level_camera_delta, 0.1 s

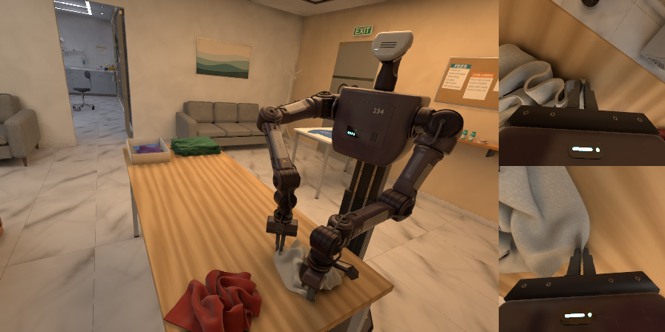R 181 608 739, 6 100 -2, -98 6 18, 4. L 254 608 534, 2 100 4, -56 5 -83, 7. Base. Camera 1423, 4 36 93, 99 -11 0

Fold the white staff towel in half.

R497484501501490506496 L501484498496503502501 B500500500
